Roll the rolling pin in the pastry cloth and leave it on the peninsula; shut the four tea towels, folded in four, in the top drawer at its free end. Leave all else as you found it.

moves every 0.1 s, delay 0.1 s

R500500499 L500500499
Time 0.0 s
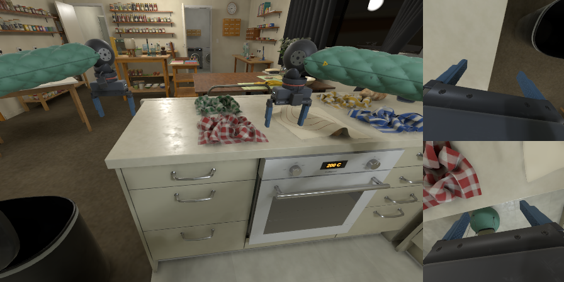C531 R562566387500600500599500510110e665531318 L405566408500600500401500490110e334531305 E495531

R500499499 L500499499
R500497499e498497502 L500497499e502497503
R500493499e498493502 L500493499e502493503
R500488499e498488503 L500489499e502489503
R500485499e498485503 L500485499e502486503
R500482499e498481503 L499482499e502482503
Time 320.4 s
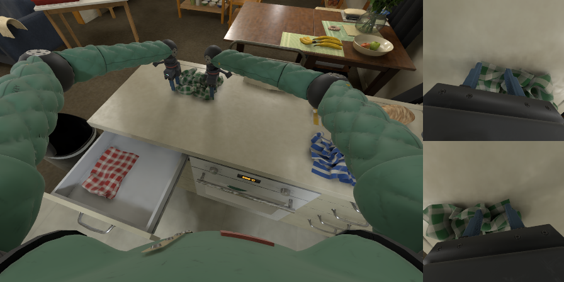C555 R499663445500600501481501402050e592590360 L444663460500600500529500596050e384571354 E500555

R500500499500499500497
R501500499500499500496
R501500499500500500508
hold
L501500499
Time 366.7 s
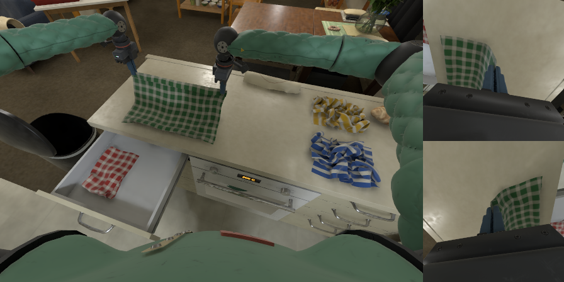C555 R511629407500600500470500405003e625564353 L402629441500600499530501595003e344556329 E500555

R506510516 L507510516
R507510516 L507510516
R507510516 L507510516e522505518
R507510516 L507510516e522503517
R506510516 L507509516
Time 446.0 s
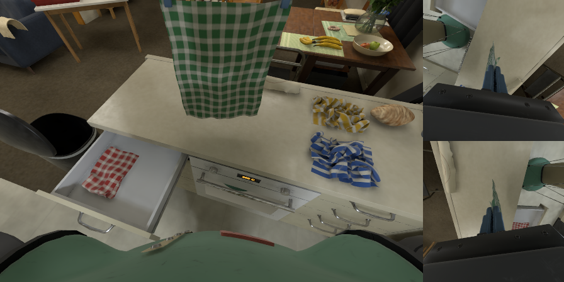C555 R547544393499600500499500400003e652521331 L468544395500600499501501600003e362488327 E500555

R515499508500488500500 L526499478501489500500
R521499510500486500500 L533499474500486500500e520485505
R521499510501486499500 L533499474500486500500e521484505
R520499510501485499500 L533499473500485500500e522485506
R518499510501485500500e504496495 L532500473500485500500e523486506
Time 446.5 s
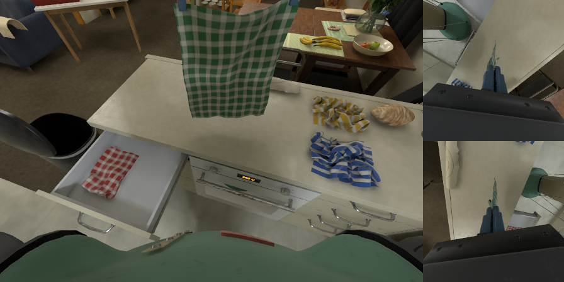C555 R554544398500600500517500401003e654523329 L480543386500600500483500599003e368482328 E500555

R518499510500486500500e504490492 L531500474500486499500e523486505
R519498510500486500500e503493494 L531499473500486499500e525485504
R519499510500485499500e502500497 L531499473500486499500e526485504
R518499510501485499500 L532500474500486500500e527485504
R518499510501486499500 L532500473500486500500e529484504
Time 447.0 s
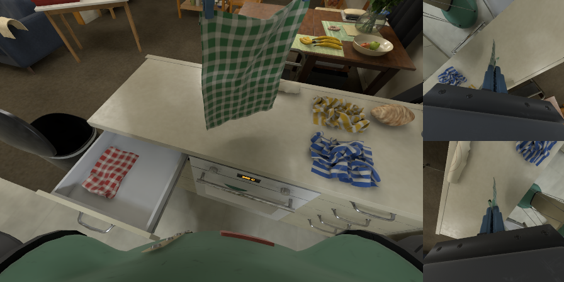C555 R565543404500600500542500409003e658520325 L498543373500600501458499591003e380473329 E500555

R519499510500486500500 L531500473500486500500e528484503
R518499510500486500500 L531499474500486499500e529484501
R516499510500486500500 L531499474500486499500e530485500
R511499507500486499500 L530500478500486499500e531487501
R506500505500487499500 L530501482500487500500e533488502
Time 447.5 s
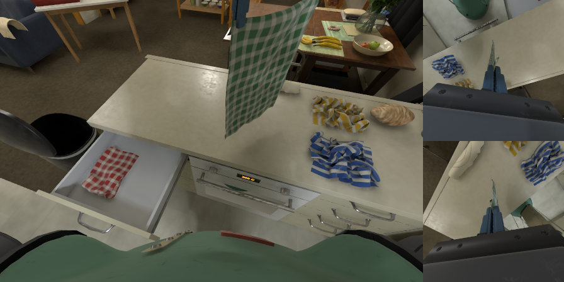C555 R575542410500600500564500423003e659522324 L515543360500600501436499577003e395463329 E500555

R502501504501487500500 L531501485500487500500e535489503
R502502504500487500500 L531501485500488499500e534490502
R503501503500487500500 L532501484500487499500e534489500
R502501503500488500500 L530502484500487499500e535490499
R503500503500488500500 L530502484500487500500e535491499
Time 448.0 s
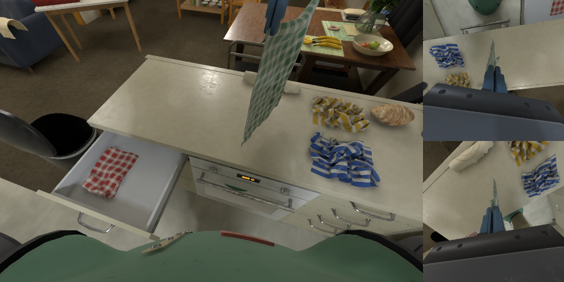C555 R577543413500600500581500441003e659523324 L532543352500600501420500560003e412456328 E500555

R502500504500487499500 L530501485500488500500e535492498
R502501504501487499500 L531501485500488499500e536493497
R502501503501487500500 L531501485500487499500e536493496
R503500503500487500500 L531501484500487500500e536493495
R503501503500488500500 L529501485500488500500e534495495
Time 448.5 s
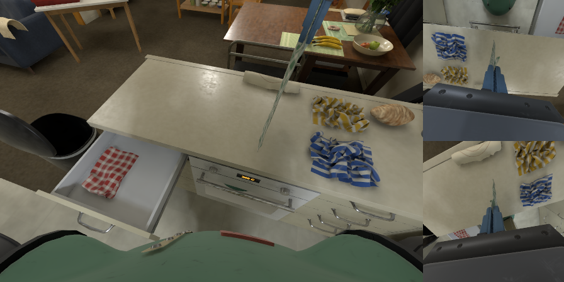C555 R579543416500600501592500461003e658524325 L549544345500600500408500540003e431450326 E500555

R501504501500493500500 L518504490500493499500
R501506499 L507507495
R500508499 L500508498
R500508499 L499508498500500500500
R500508498 L500508498
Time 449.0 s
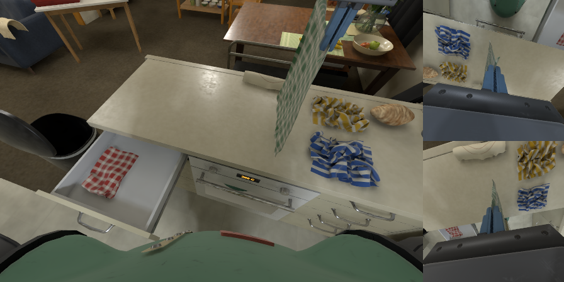C555 R581545417500600500596500472003e659525325 L558546341500600500404500530003e440448324 E500555

R501508498 L501509498
R498509499 L498510498
R495509500 L495510499
R494506500 L494506500
hold
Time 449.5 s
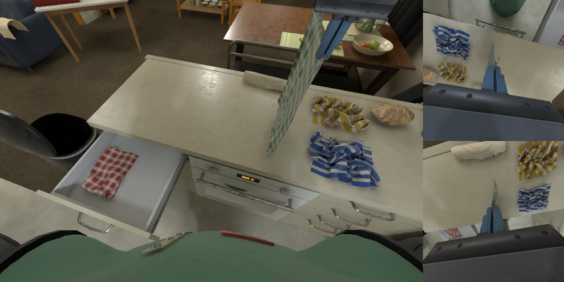C555 R581550417500600500596500471003e659528325 L558550341500600500404500530003e441450326 E500555

hold
hold
hold
hold
R498500500 L497501498
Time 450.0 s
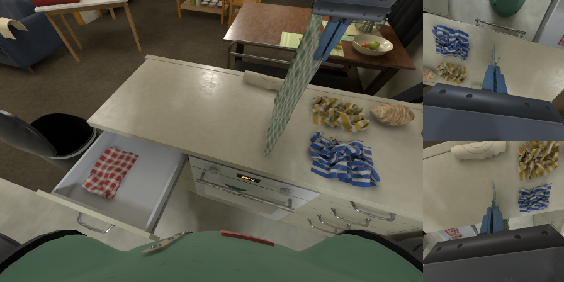C555 R580551417500600500596500471003e659528325 L557551341500600500404500530003e441450326 E500555

R497500500 L496501498e501500501
hold
hold
R499500499
hold
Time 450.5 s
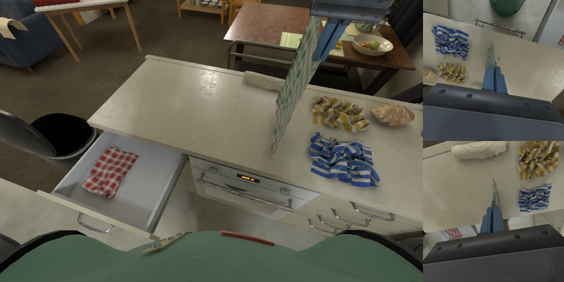C555 R580551417500600500596500472003e659528325 L557551341500600501404500530003e441449325 E500555

L498500498
R497503500 L497503499
R495507500 L497507501
R494510501 L496510502499499500500
R493511501 L494512501
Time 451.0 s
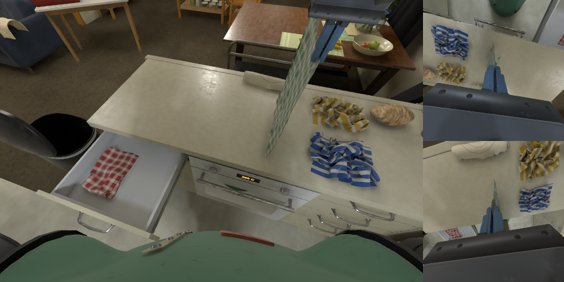C555 R579553418500600500596500471003e659529326 L556553342500600500404500529003e440451327 E500555

R488514502 L488515502
R482518504 L481519504e493506506
R477522505 L476522505
R475522506501500501500 L475522506501500501500
R475523506 L476523506
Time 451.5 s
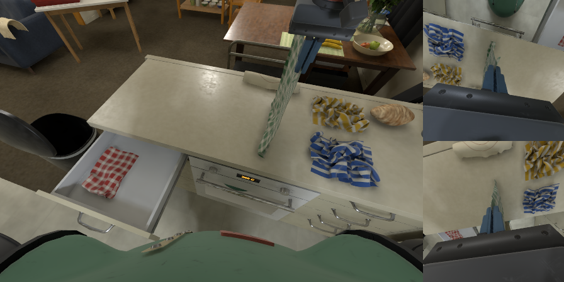C555 R572561420500600500596500471003e656531329 L550561344500600500404500529003e437452328 E500555

R477522506 L477523506
R476523506e486507514 L476523505e489509508
R476522506500500501500e486506514 L476522505500500501500e490508507
R475522505 L475523505e490509508
R476522505501500501500 L476523506e490509508
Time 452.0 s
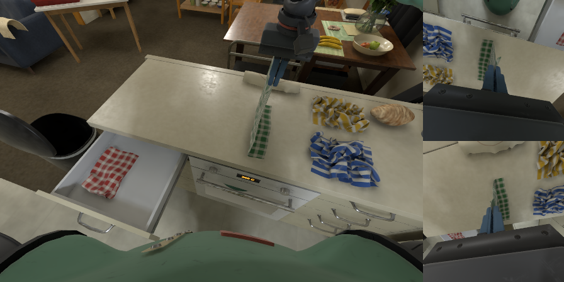C555 R560573423499600501596501471003e650535336 L538573348498600500404498529003e430455331 E500555

R476523506 L475523506
R476523507 L475523506501500501500
R475523506501499501500 L476523506501500501500
R476523506 L476523505
R477522506 L476522505500500501500e491510508
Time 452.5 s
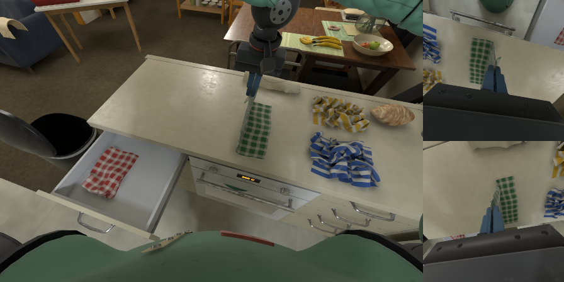C555 R548585427497600501596503472003e643540342 L526585351497600501404497529003e425459334 E500555

R476522506500500501500 L476522506e492510507
R476523505 L476523505
R476523506501500501500 L476523505
R475523506 L476523506501499501500
R476523506 L476523506
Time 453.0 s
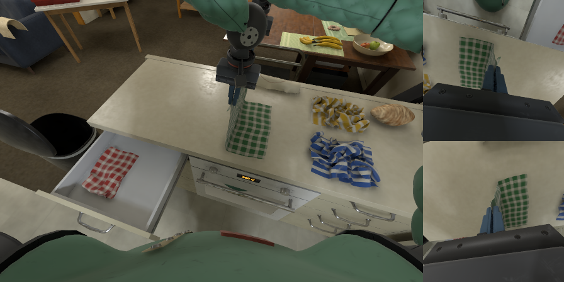C555 R536597431496600501596504472003e634545348 L514597355497600501404496529003e419463337 E500555

R477521506501500501500 L477523505500500501500e485519512
R477522506 L476523506e471533518
R475523506 L475523506500500501500e463543521
R475523506 L475523506e465541518
R476522506501500501500 L476523506501500501500e465543516
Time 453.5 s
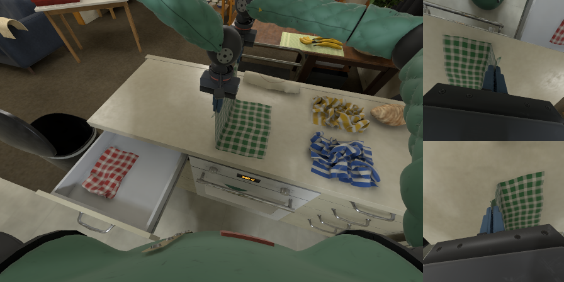C555 R524609434495600502596506472003e625551354 L502609358495600501404495529003e407475343 E500555

R477523505 L477523505e461549515
R477522506 L477523505e466543510
R476522506 L476523505e472535506
R476523506501500501500 L476523505500500501500e472537505
R476523506 L476523506e474535503
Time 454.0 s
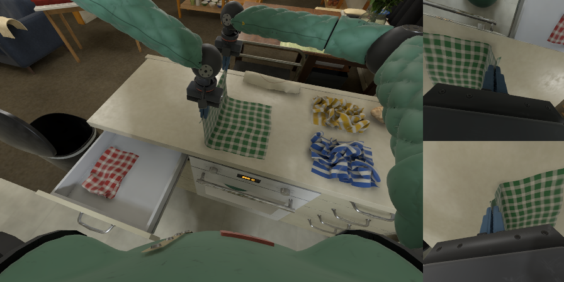C555 R512621437494600502596506472003e615557359 L490621362494600502404494529003e390495348 E500555

R483517505 L482519504
R492507501 L492508501
R500501499
hold
hold
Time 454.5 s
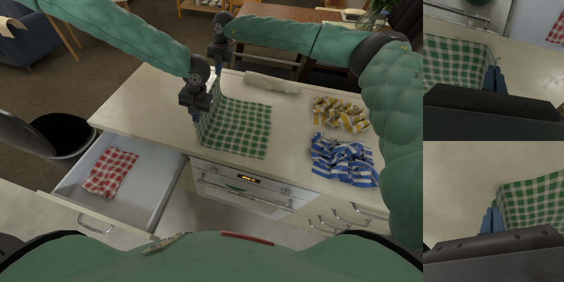C555 R505627439493600503596507472003e609561361 L483628364493600502405493529003e383504348 E500555

hold
L500501500
R501500500 L501501500
hold
R501500499
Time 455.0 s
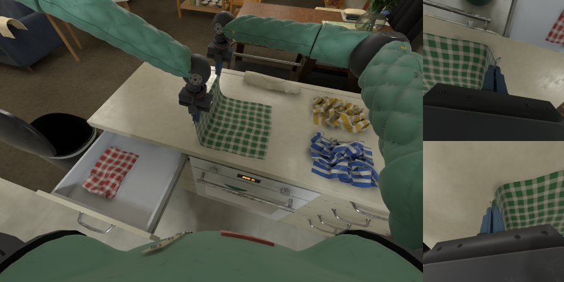C555 R506627440493600503596507472003e609561361 L483628364493600502405493529003e383504348 E500555

hold
hold
R499502499 L499502499
R492510501499500501500 L491510502501500501500e486523502
R483518503499501501500 L482518504e477533500
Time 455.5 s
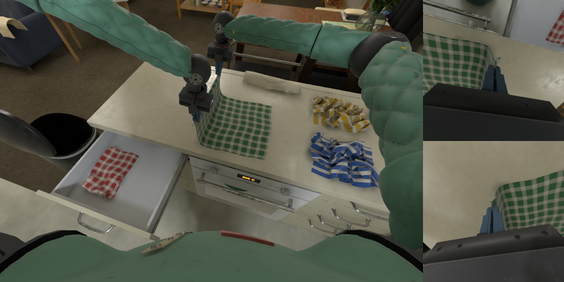C555 R506628440493600503596508472003e609561361 L483628364493600502405493529003e383504348 E500555

R477523505 L476523506e474534497
R475523506501500501500 L476523507501500501500e476537497
R478521505502500505500 L478521506502500505500e489528501
R481520505503500510500 L480520504503499510500e504514506
R483519505504500512500 L482519504504500512500e508514508
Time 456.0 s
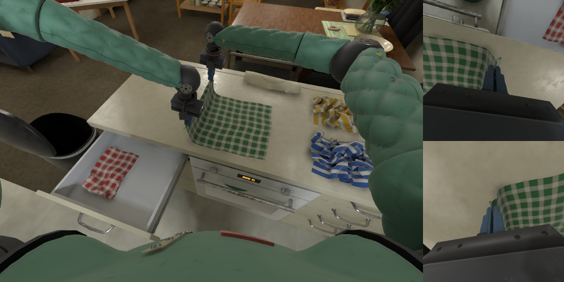C555 R495638442490599502595510471003e600568363 L473638367490599503405489529003e372520347 E500555

R482520505505500512500 L482520505504500512500e503524507
R480519505505500512500 L480520506504500512500e500530506
R479520505504500512500 L480520505504500512500e501528506
R480519505504500512500 L480519505504500512500e507522507
R481519504504500511500 L481519504504500511500e504522505
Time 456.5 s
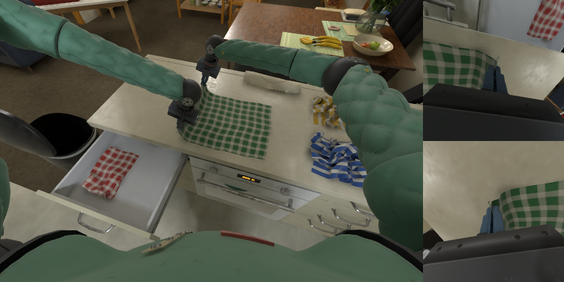C555 R485648446469595509591532472003e599579361 L462648371469595509409468527003e373531350 E500555

R486514504503500509500 L485514504503500508500e500521502
R488511503502500506500 L488511503502500506500e499519501
R489508502502500505500 L489508503502500505500e500512501
R488508502502500504500 L489509501501500504500
R489510502501500504500 L489510502501500504500e498510500
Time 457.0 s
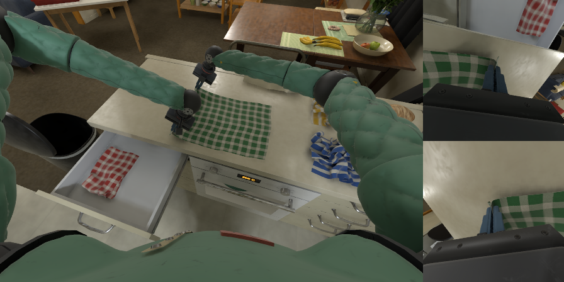C555 R476656448456589513585546474003e595589360 L453656373456589513415454525003e373541351 E500555

R489508502501500504500 L490509503501500504500e496514499
R493509502501501502500 L493510502501500502500e492517497
R497510500500501499500 L496511500501500499500e492517496
R498511499500500498500 L498510499500500498500e493514497
R498510499499500497500 L499510499499500497500
